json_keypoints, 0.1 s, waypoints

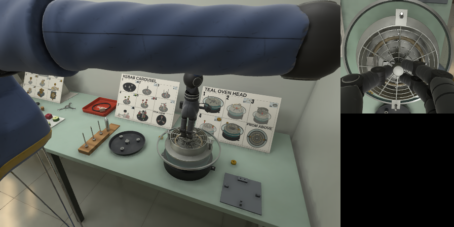R 537 -519 183, -1 0 -100, -100 0 1, 14, tips 0 -20 176, 15 16 178, -15 16 178. Base. Camera -155 -699 725, 79 31 -53, 37 -93 0
{"arm": {"points": [537.4, -519.3, 303.0, 553.7, -518.9, 182.9, 519.7, -518.9, 183.1], "thumb": [0.0, -20.5, 176.0], "index": [15.2, 16.5, 177.7], "middle": [-15.2, 15.6, 178.0]}, "base": [0.0, 0.0, 0.000]}

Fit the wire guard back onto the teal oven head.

{"arm": {"points": [537.0, -519.9, 303.2, 560.3, -518.8, 183.1, 512.8, -519.4, 183.3], "thumb": [0.0, -28.2, 176.0], "index": [15.2, 25.4, 177.7], "middle": [-15.2, 26.4, 178.0]}, "base": [0.0, -0.1, -0.001]}
